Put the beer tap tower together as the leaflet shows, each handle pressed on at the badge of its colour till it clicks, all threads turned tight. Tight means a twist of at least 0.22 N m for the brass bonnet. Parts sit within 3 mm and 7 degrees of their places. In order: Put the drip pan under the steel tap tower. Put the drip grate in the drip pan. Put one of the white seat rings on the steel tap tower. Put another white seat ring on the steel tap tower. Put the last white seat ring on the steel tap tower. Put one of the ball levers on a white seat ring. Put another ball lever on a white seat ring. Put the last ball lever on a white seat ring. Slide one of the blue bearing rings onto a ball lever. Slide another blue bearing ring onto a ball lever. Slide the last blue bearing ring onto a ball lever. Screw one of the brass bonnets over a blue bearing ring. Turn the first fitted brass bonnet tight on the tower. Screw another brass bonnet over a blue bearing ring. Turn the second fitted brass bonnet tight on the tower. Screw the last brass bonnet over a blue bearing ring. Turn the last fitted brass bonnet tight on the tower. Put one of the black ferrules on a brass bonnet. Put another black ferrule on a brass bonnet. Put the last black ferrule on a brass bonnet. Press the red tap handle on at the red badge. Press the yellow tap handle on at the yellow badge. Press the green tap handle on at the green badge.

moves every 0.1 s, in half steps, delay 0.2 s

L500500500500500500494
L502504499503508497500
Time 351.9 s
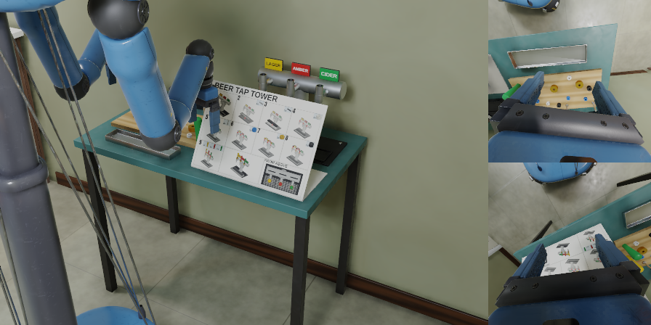C530 R467693628500600500431500572094e446660555 L389693707500600500431500572094e370660633

L503510501507518491500
L505518502512532482500
L509524501517548473500
L510528498517554469500
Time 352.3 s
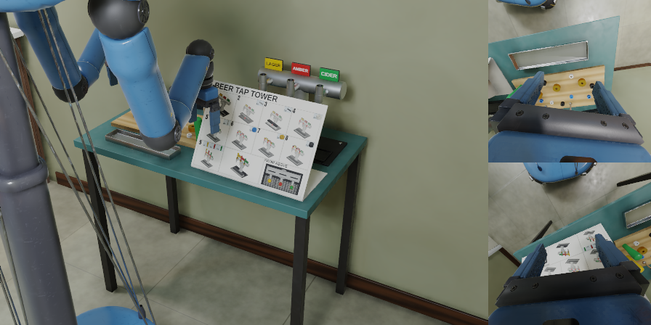C530 R467693628500600500431500572094e446660555 L389694707503600503436500577094e370661631

L510528498516554467500
L510526498511550469500
L509522496506542474500
L507522497503542471500
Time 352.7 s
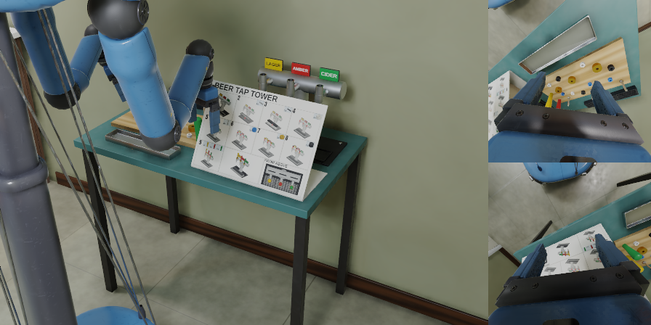C530 R467693628500600500431500572094e446660555 L391700707528596509469500595088e365663625

L508526494501548467500
L506530489497554462500
L504532483494556461500
L499528483492552464500
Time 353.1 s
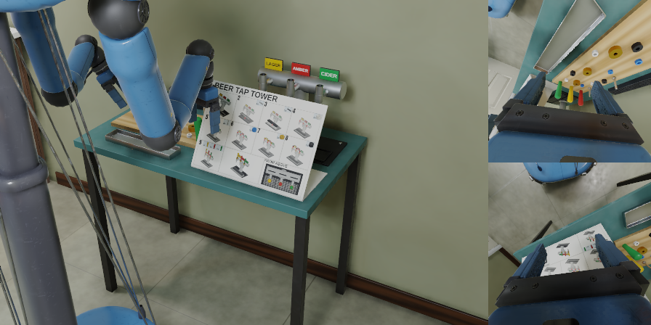C530 R467693628500600500431500572094e446660555 L393707705553585495509501600088e363662627

L497524484490544472500
L498516486491532480500
L498510490495520487500
L497506493498512494500
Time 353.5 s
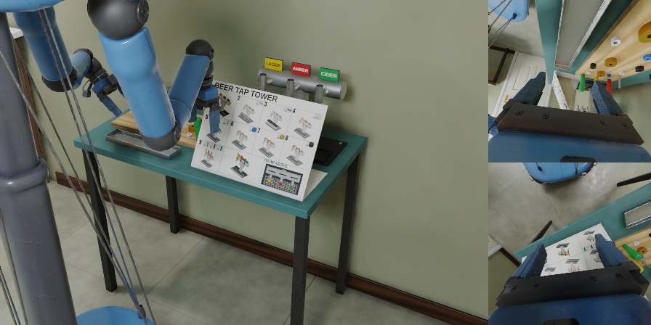C530 R467693628500600500431500572094e446660555 L393713702566568468544500590088e360656641

L498502496499506498500
L501500497
hold
hold
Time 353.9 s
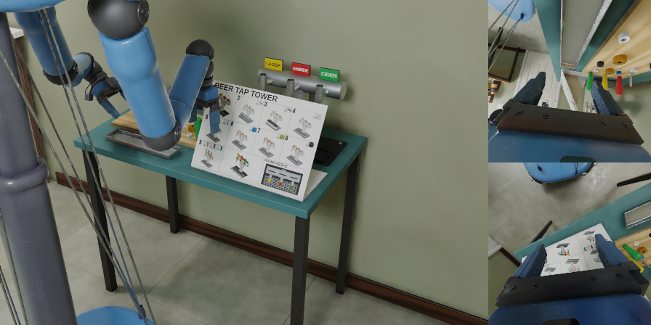C530 R467693628500600500431500572094e446660555 L393714701566564461551500586088e359653647

hold
R500504500 L500506500
R499518498e500518500 L499518498e500516504
R499534498e499534498 L500534500e500532504
R500546500e499542498 L500546500e500538506
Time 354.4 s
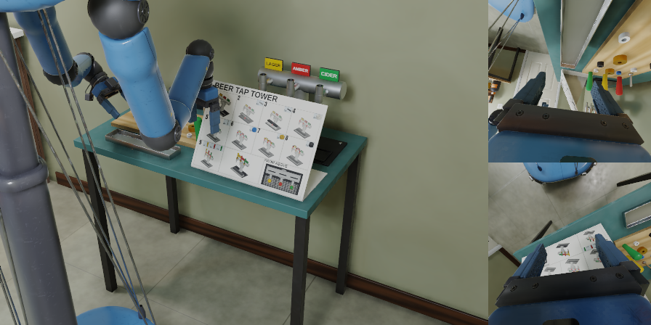C530 R467694628500600500431500572094e446660555 L393714701566565461551500586088e359653647

R501546502e499540498 L500546500e499536507
R500540500e500540500 L500540500e500536504
R499536498e500540500 L498536501500500500500e499538503
R499530498e501540502 L499530498e500542500
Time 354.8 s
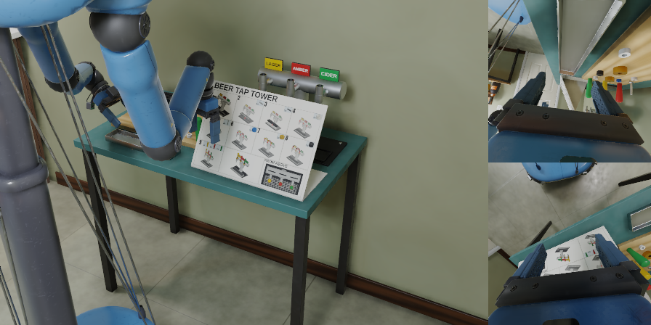C530 R467703628500600500431500572094e446668555 L393724701566564461551500586088e359660648

R500518500e502532504 L499518498e500536496
L500504500e501518497
hold
hold
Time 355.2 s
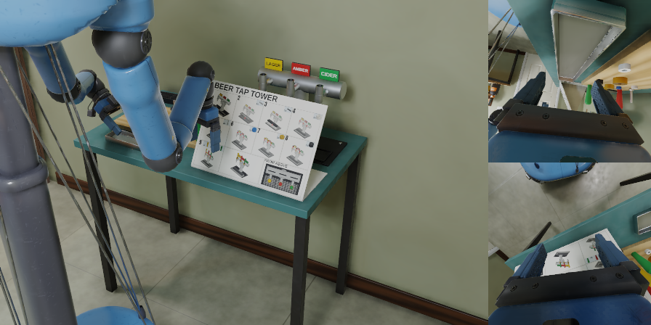C530 R466709628500600500431500572094e446676555 L393730701566564461551500586088e359669647

hold
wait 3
L499500498
hold
hold
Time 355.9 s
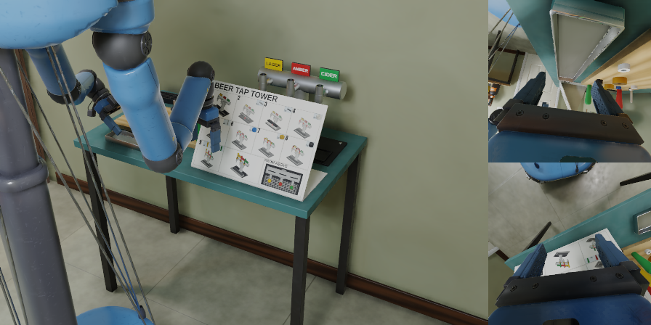C530 R467709628500600500431500572094e446676555 L393730701566564461551500586088e359669647

hold
L500512500
L498526501
L498534501
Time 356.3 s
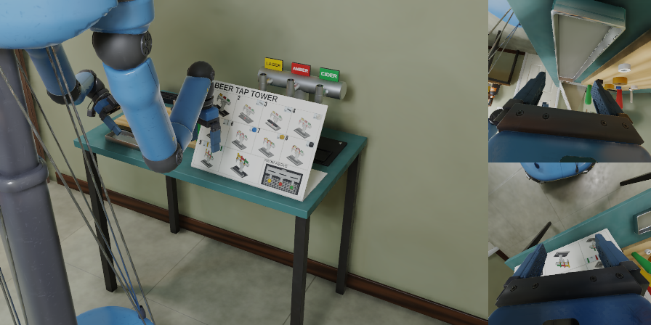C530 R467709628500600500431500572094e446676555 L393730701566564461551500586088e359669647

L498536501
L498534501
L498528501500500500460
L500516500500500500460
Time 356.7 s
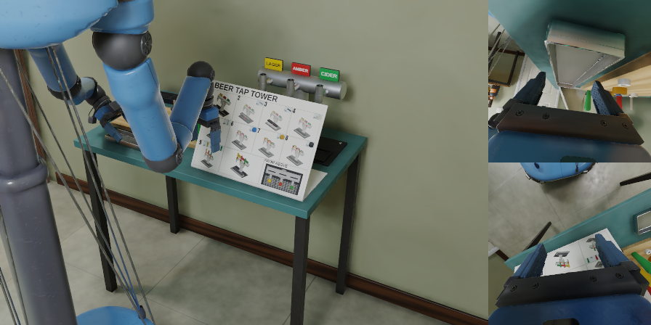C530 R467709628500600500431500572094e446676555 L393738701566564461551500586088e359667651

L500504500500500500460
L500500500500500500460
L500500500500500500460
L500500500500500500490
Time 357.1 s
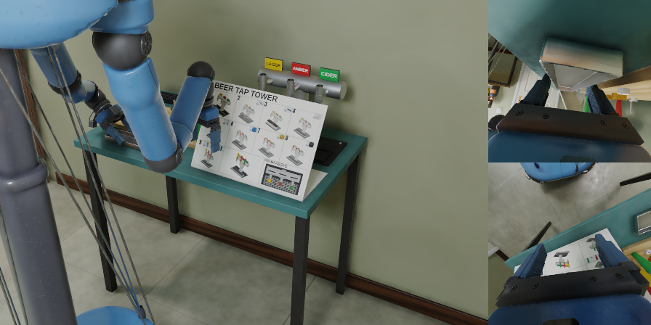C530 R467709628500600500431500572094e446676555 L393741701566564461551500586068e359664654

L500500500500500500490
L500500500500500500490
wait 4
R506500482506500498500 L505484496
R515502463509500496500 L510468487
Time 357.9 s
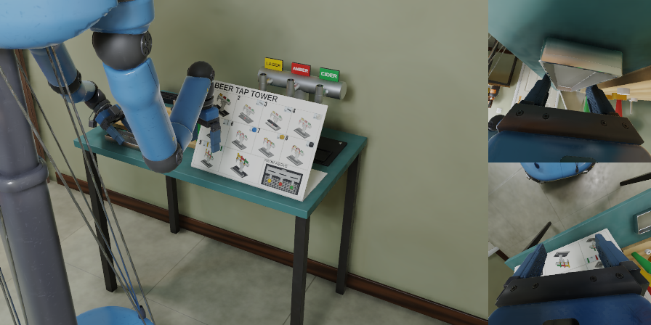C530 R467709628500600500431500572094e446676555 L392741701566564461551500586068e359664654

R524504438508500494500 L520456474500502500500
R531504420506500493500 L528450464
R540506403504502494500 L540446451499504498500
R546508392503502492500 L549444442498504496500
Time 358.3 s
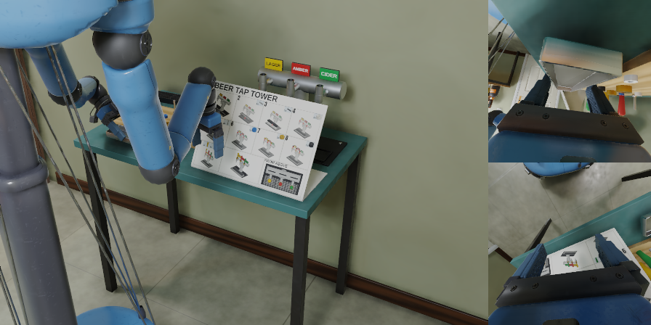C530 R470710619503600505431498572094e445679547 L395734698565565461552500586068e360670646

R546508387503500492500 L557444439498504496500
R545508386503500492500 L559442438
R544508388505502491500 L562442441499500498500
R542506393505502491500 L564442447499498498500
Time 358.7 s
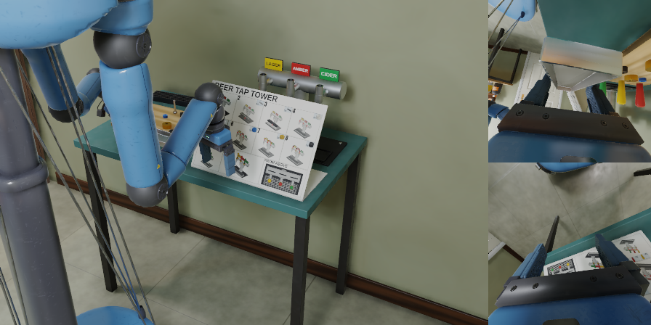C530 R480711595508599509431499572094e440682528 L407723685564565459554500584068e364677631

R537506408506500493500 L569444452499494498500
R533506419504500494500 L573444456498492496500
R535504414502500495500 L574444460498490496500
R540504403 L576444464499488498500
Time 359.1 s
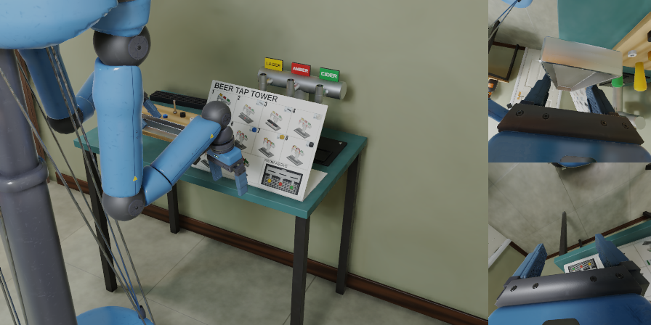C530 R489713573513598513431499573094e429682513 L421710673565565462551500586068e366680619

R542506393496500502500 L578442463499490498500
R543508386492500508500 L576442464498494496500
R541512387488500512500 L576442464
R537512393484500513500 L576442464
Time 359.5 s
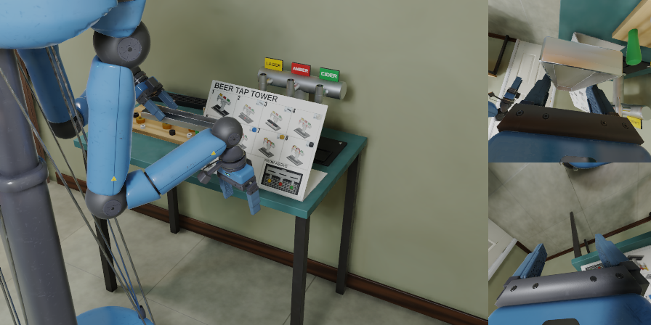C530 R496714555514598514431500573094e420681513 L436700666568565466544500590068e368681613

R532510411484498513500 L575440462
R525506431488500512500 L575440462499502498500
R517504452492500506500 L572440461
R509502470494500502500 L573440463499502498500
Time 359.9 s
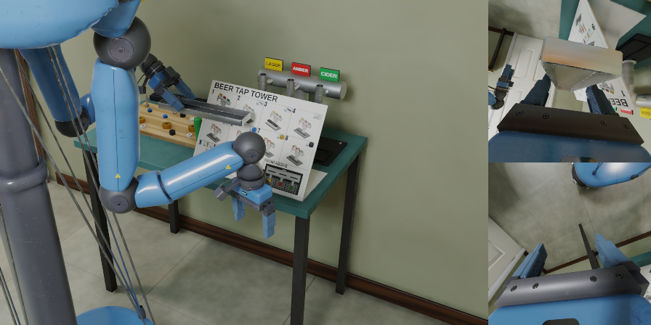C530 R504716531504600504431500572094e425682520 L455686656569565467543500590068e372681615

R506500482 L573442463498502496500
R503500492497500499500 L575442462498502496500
R501500497 L575442462499502498500
L575442462
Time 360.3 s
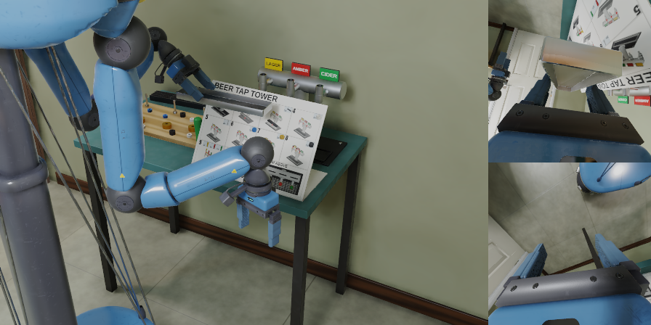C530 R506717525502600501431501572094e429682521 L471674647568564466545500589068e381678619

L575442462
L574442460
L572440461
L572440461
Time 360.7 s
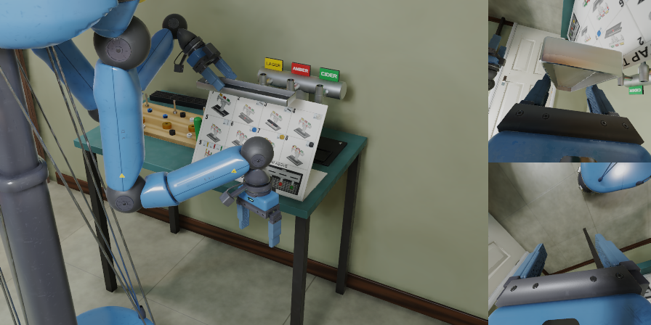C530 R507717525502600500431501572094e429682521 L488661639568565465545500589068e395673623

L572440459
L568442461498498496500
L560448466
L547458474
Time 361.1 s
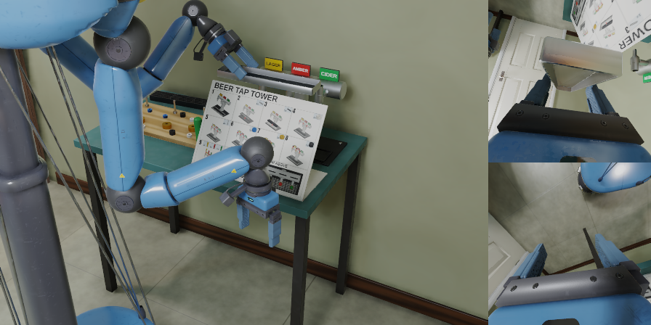C530 R507717525502600500431502572094e429682521 L504649630568565465545500589068e409666624

L533470482
L519478488
L510486492
hold
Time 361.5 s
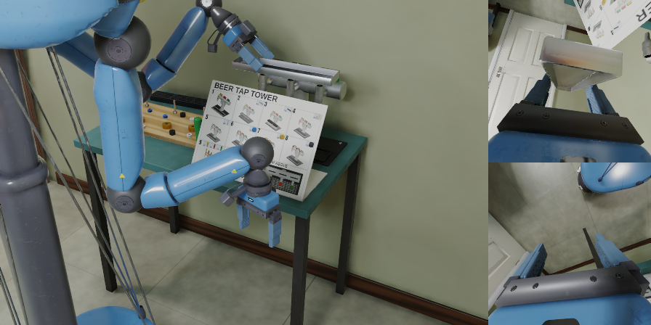C530 R507717525502600500431501572094e429682521 L514641625569564466545500590068e419659623

L500496500
hold
L500498500
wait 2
B503504499
B509512498
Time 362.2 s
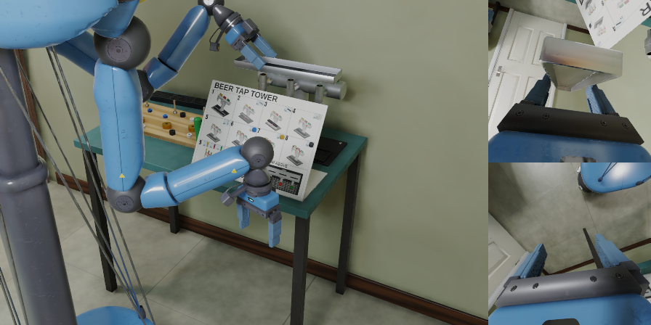C530 R507717525502600500431501572094e429682521 L515640624569564466545500589068e421658623

B516520497
B521527497
R499498509498500501500 B526534496
B530540494
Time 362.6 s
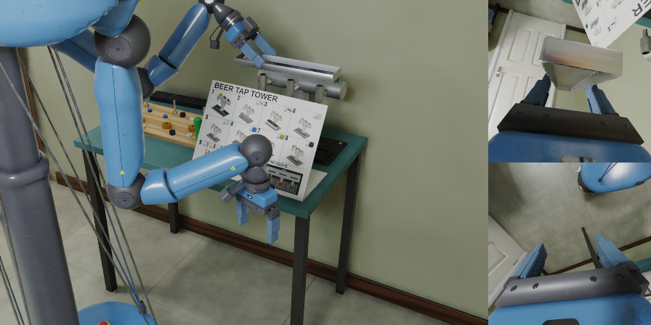C530 R506717528502600501431501573094e429682527 L515640628569564466545500589068e420658628

L497498503498500496500 B533543493
B535544494
B535545494
B535545493
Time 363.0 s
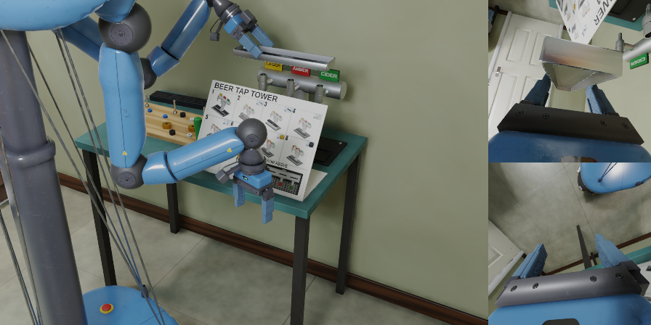C530 R503717549502600500432501574094e426682547 L514640648568563464547500589068e419658649

B533543493
B530540494
B526535495
B522528496
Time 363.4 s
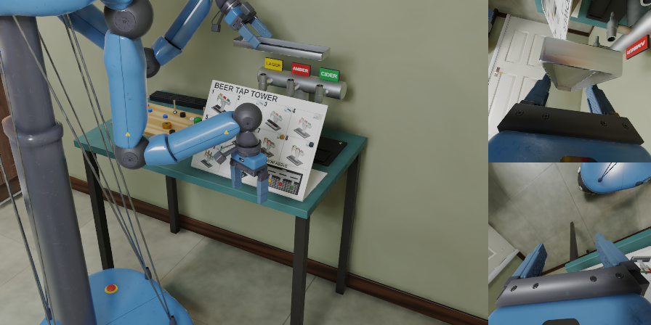C530 R501717574502600500434501575094e424682571 L513641673568563462548500587068e419658673

B517521497
B511514498
hold
hold
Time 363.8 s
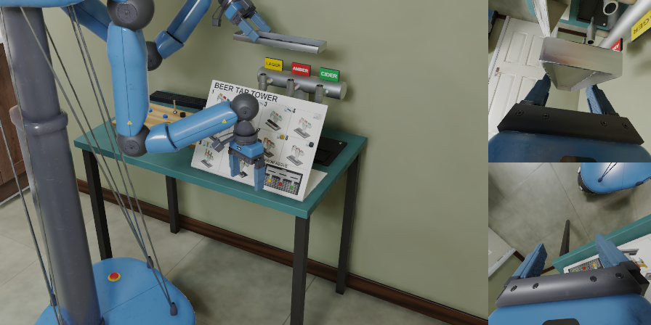C530 R499717587502600500435502576094e422682587 L513641687567563461549500587068e418658689

hold
hold
hold
hold
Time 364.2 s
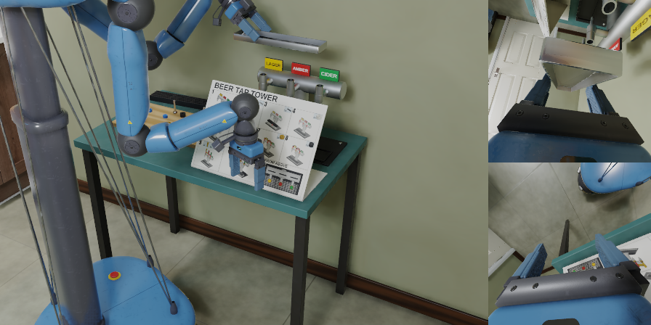C530 R499717587502600500435501576094e422682589 L513640686567563462550500587068e418658690

B500500500
R500506500e500508500 L498506501e500506500
R498520496e500522500 L498518496e500520500
R498536496e500536500 L499532494e500536500
